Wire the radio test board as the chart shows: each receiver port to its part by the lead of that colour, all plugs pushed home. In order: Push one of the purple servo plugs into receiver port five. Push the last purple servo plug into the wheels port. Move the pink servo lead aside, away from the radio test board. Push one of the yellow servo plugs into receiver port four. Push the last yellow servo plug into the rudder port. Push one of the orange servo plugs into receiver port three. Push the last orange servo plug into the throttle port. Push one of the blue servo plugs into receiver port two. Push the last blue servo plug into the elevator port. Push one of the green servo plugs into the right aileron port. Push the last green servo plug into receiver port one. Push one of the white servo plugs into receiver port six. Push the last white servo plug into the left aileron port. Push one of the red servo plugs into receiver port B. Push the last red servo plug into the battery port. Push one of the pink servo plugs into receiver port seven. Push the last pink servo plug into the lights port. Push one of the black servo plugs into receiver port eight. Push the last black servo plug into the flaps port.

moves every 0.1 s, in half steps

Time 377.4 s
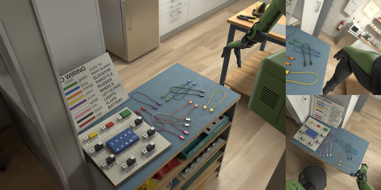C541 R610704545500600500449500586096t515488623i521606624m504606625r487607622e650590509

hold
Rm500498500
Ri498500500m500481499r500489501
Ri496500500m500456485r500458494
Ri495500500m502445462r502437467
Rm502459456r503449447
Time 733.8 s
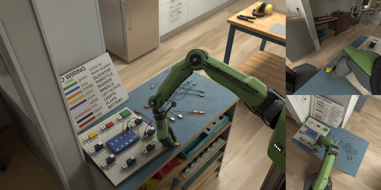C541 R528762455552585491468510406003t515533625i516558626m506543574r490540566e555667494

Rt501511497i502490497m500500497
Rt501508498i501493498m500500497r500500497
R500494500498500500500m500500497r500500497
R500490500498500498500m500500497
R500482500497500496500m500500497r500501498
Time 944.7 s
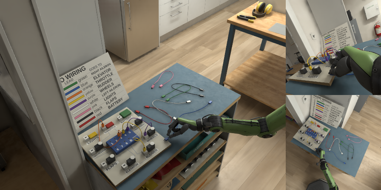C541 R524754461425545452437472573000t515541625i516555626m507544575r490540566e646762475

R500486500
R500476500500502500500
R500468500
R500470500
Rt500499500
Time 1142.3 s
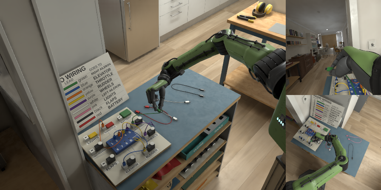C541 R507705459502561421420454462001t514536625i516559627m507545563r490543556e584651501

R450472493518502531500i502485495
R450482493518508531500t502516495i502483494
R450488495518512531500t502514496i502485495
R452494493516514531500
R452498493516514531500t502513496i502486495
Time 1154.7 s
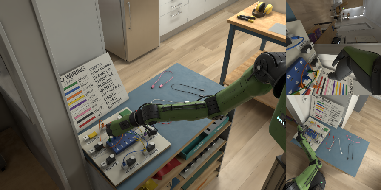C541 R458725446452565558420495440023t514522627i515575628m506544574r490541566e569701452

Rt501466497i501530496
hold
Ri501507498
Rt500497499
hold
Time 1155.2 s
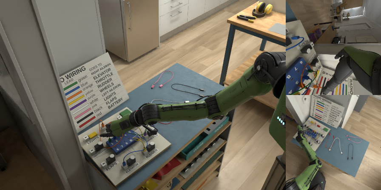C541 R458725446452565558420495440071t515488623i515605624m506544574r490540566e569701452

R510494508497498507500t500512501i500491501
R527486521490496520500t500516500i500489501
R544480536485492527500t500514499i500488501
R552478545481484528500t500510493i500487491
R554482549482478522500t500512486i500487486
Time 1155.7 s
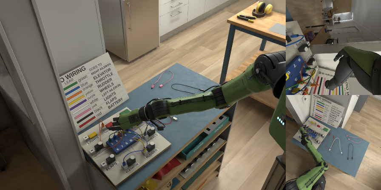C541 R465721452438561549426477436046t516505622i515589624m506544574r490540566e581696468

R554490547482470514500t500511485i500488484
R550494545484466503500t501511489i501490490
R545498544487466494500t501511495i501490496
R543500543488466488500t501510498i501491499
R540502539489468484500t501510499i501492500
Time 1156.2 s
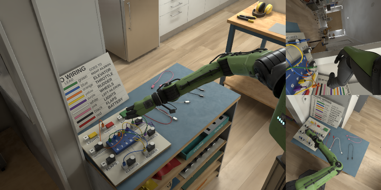C541 R477720463427565521447466423019t517523607i517570608m506544574r490540566e589671493

R540500537490470478500
R538500537489474474500i501495500
R538500537488476472500t500495500i501497499
R538500539488480470500t500500499i502491497m500500498r500500498
R540500539490482467500t500501500i500499500m500500501r500499500
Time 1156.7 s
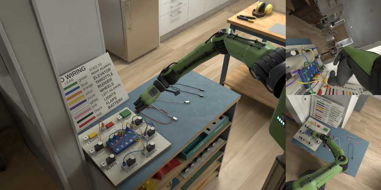C541 R486720471439579500458467415012t517527606i518564607m506544574r490540566e583648502

R543500541490486467500m500500501r500500501
R543500543487488466500t500502500r500500501
R545498544487492464500t500501500
R550498547489496463500
R555498551489500463500
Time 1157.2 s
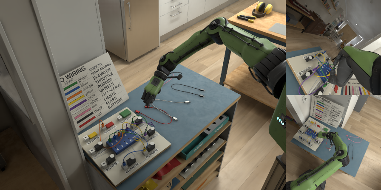C541 R500721482469594483457471415008t517531606i518563608m506544574r490540566e576636502

R560504556489504463500
R564510559491506465500
R570522556494510467500
R575538551497516472500
R573554539502520479500
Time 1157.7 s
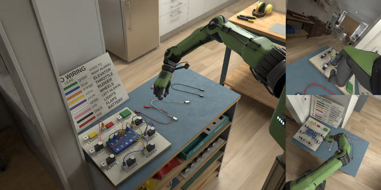C541 R516724495494597477445478420008t517531606i518563608m506544574r490540566e577636502

R564564524506520487500
R549560513509516492500
R536550507510510498500
R521534504508506500500
hold
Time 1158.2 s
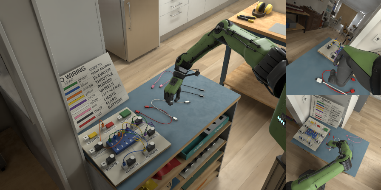C541 R530738500499599483432487427008t517531606i518563608m506544574r490540566e585641503

R500504500502500500500
hold
R500500500
R500504500
R500516500e498516500
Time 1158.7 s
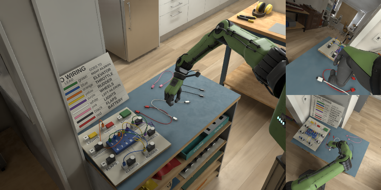C541 R531740500499599485432488428008t517531606i518563608m506544574r490540566e585641503

R500532500e498532500
R498548500e502544500
R498558500e504550501
R498558500e504550499
R498552500e502548500
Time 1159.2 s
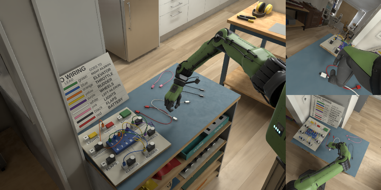C541 R531751500498599486432488428008t517531606i518563608m506544574r490540566e585652503

R498546500e498546500
R498534500e494540499
R498518500e496522499
hold
hold
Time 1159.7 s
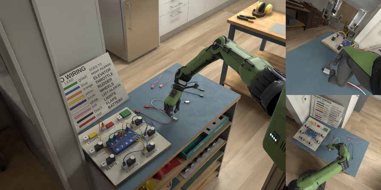C541 R530759500499599484432488428008t517531606i518563608m506544574r490540566e584660503

hold
hold
R507510495507496497500
R512520488513490495500
R515526485518488497500
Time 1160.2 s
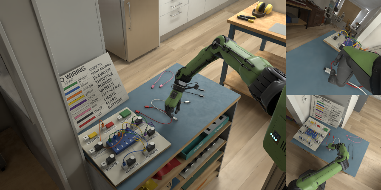C541 R532760499501599489434492425008t517531606i518563608m506544574r490540566e583658503

R514526487516492499500
R509522492515498501500
R504520497511502504500
R502516500509504504500
R500512498507504505500
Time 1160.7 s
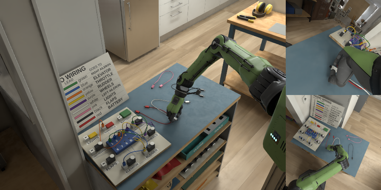C541 R534766498500600501436500423008t517531606i518563608m506544574r490540566e583658503

R498506498
hold
R500500500
hold
Rt500504500i500496500
Rt500505500i500495500
R502500500i500495500
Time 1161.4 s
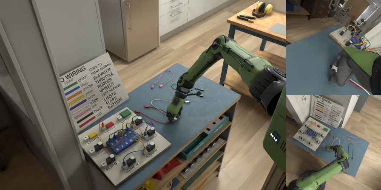C541 R533767498498600502435501424004t517533606i518560608m506544574r490540566e584658503

Rt500501500
Rt500499499i500498499m500500499
Rt501502498i501496498m500500497r500500497
hold
R500496500498500498500t501504498i501496498m500500497r500500497
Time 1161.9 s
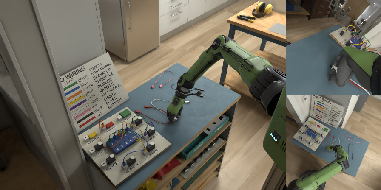C541 R534767498498600502435501424003t518534606i519558607m507544572r490540564e584658503

R500488498495498495500t500504499m500500497r500500497
R500478498491494494500m500500497
R500472500486492492500m500500497r500500497
R500466500484492493500m500500497r500500497
R500464500484492493500
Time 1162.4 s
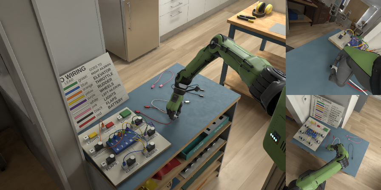C541 R534762498504600493439497421002t518534606i519558608m507544567r490540559e581656503

R500474500489494496500m500500497r500501498
hold
hold
Rm500501499r500501499
R499498496
R496492480491504498500
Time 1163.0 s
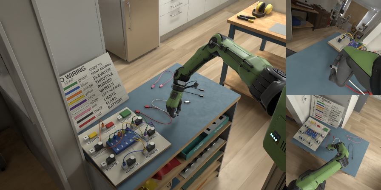C541 R534758498506599488441494420002t518534606i519558608m507545564r490542557e580656503

R490486459481508498500
R486480440472504501500
R481472424469498508500
R477466413473490509500
R476462409481484506500
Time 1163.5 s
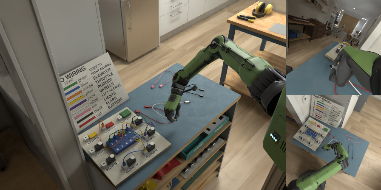C541 R529753481503594467441475423003t518534606i519558608m507545564r490542557e582658503

R479474414497482494500
R481490424513486485500
R480510439524496485500
R478520449527506493500
R477522456529510501500
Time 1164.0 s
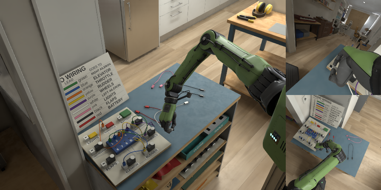C541 R524751463513597478445489417003t518534606i519558608m507545564r490542557e569649500

R476516460528512507500
R477512466526514509500
R480510469525516512500
R485508476525518513500
R491504483523520514500
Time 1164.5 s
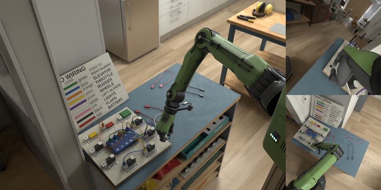C541 R519755456505600500435503424003t518534606i519558608m507545564r490542557e564646497

R498500490523522514500
R503498495523524514500
R508494498521526512500
R511492502518528511500
R513488504516532511500
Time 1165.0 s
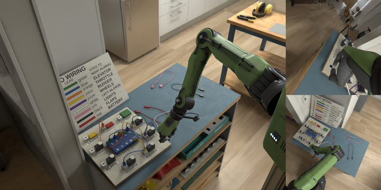C541 R519754455496598519419508441003t518534606i519558608m507545564r490542557e566647498

R515484505512534510500
R515482503504536509500
R510482500498534511500
R506484497492534510500
R501488494485532509500
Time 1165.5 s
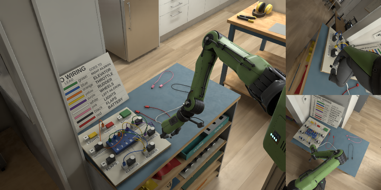C541 R522750456495597523405502469003t518534606i519558608m507545564r490542557e574652501

R498492490481530508500
R496496489477528507500
R491500487475526507500
R490504492474524505500
R493508507484520501500
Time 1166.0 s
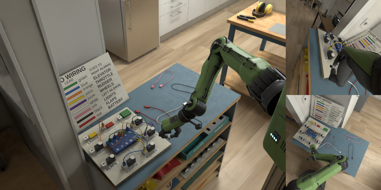C541 R521749453493600504400493494003t518534606i519558608m507545564r490542557e584661503

R496512521494516499500
R498508519500510498500
hold
hold
hold
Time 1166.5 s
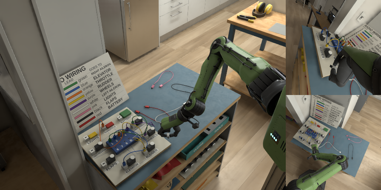C541 R520751456494600502400494502003t518534606i519558608m507545564r490542557e583660503

R500504500e498502500
R500518500e498516500
R500532500e498530500
R500536498e498536500
R500528498e496526501
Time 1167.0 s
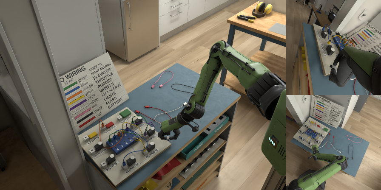C541 R520757456494600502400494502003t518534606i519558608m507545564r490542557e583665503

hold
R500502500
hold
hold
hold
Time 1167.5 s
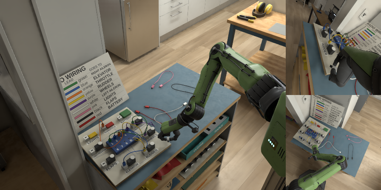C541 R520758456494600502400494502003t518534606i519558608m507545564r490542557e583667503

R498508502503496504500
R499516504505494505500
R501520504503494506500
R500518502503496506500
R498516500501498504500
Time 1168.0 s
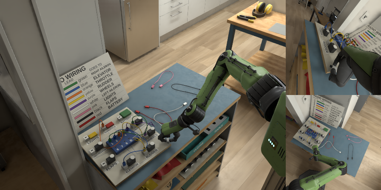C541 R520761457490599505400490498003t518534606i519558608m507545564r490542557e593678502

R500512498
R500506498
hold
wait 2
Rt500502499i500498499
Rt501500500i500499500
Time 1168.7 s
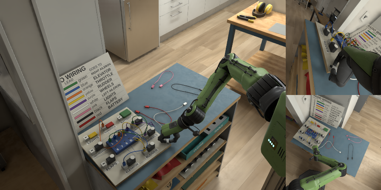C541 R520763456489599504401489498003t518534606i519558608m507545564r490542557e596681501

Rt500498500i500502500
Rt500497500i500503500
Rt500496500i500504499
Rt500496500i500504500
Rt500498500m500499505r500499504
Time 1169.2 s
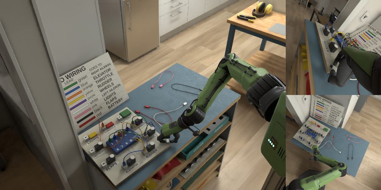C541 R520763456489599504401489498010t518529606i518563607m507545564r490542557e596681501

Ri499502500m500498507r500498506
R500496500m500499507r500498506
R500490500i499501500m500500505r500499505
R500482500502502498500m500500503
R500474502505504495500m500500502r500500502
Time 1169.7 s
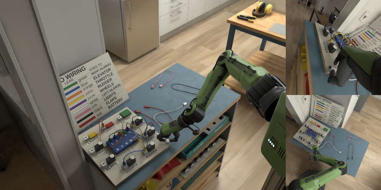C541 R520760457490599505400491499010t518529606i518565608m507543573r490540565e593678502

R501468504507504495500
R500468500509504492500m500500501r500500501
R500472498507506497500
R502480498509506504500
R504488499508504509500
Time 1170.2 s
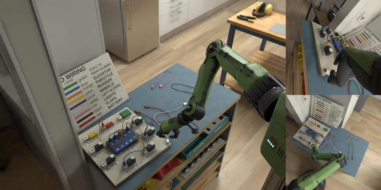C541 R520754457492599513400492503010t518529606i517565608m507543574r490540566e579664502

R506494501505502505500
R502498500
hold
hold
Rt500499502i500501503
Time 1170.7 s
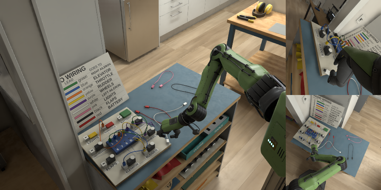C541 R520753457491599514401490503010t518529606i517565608m507543574r490540566e584669503

Rt500494509i498509511
Rt500481517i497524517
Rt501468516i498532513
Rt500469508i500526505
Rt498478500
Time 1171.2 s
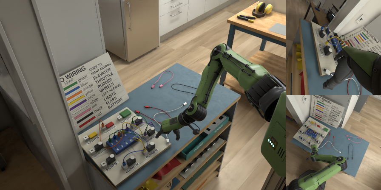C541 R520753457491599514401490503062t518495625i515601625m507543574r490540566e584669503

Rt497489498i501507498
hold
Ri500503499
hold
hold
R499504496494502499500t500502501i500497501
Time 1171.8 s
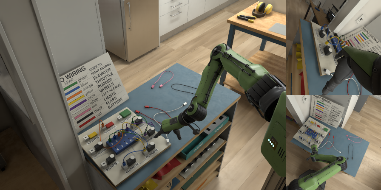C541 R520753457491599514401490503072t515488623i515606624m507543574r490540566e584669503

R500508492487500496500t500511502i500489502
R498510488491490494500t500511501
R497508484496478491500t500513501i500486501
R497508482500470490500i500489500
R496510480500466488500i500490500
